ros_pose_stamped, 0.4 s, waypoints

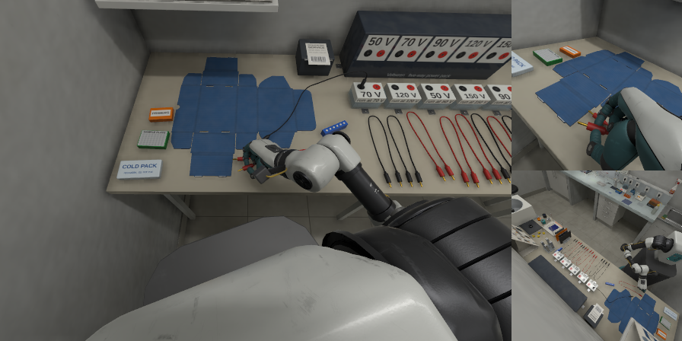R 338 -106 47, 9 41 -91, 99 2 11, 0, tips 18 35 106, 19 55 108, 7 44 64, -10 41 57, -22 40 52. Base. Head -20 60. Camera 85 -26 576, 40 -17 -90, -34 -94 2
pose: {position: {x: 0.3378, y: -0.1062, z: 0.0471}, orientation: {x: -0.675, y: -0.706, z: -0.185, w: 0.110}}
gripper: {position: 0.0000}
thumb: {thumb_x: 0.0179, thumb_y: 0.0354, thumb_z: 0.1062}
index: {index_x: 0.0188, index_y: 0.0547, index_z: 0.1082}
middle: {middle_x: 0.0068, middle_y: 0.0440, middle_z: 0.0644}
ring: {ring_x: -0.0098, ring_y: 0.0406, ring_z: 0.0574}
little: {little_x: -0.0215, little_y: 0.0403, little_z: 0.0524}
base: {forward: 0.0000, left: 0.0000, turn_left: 0.000}
head: {pan: -0.350, tilt: 1.051}

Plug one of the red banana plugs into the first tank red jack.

pose: {position: {x: 0.3331, y: -0.1240, z: 0.1586}, orientation: {x: -0.576, y: -0.800, z: -0.139, w: 0.099}}
thumb: {thumb_x: 0.0198, thumb_y: 0.0531, thumb_z: 0.0944}
index: {index_x: 0.0230, index_y: 0.0345, index_z: 0.0934}
middle: {middle_x: 0.0068, middle_y: 0.0450, middle_z: 0.0614}
ring: {ring_x: -0.0107, ring_y: 0.0430, ring_z: 0.0559}
little: {little_x: -0.0217, little_y: 0.0419, little_z: 0.0501}
base: {forward: -0.0001, left: 0.0000, turn_left: 0.000}
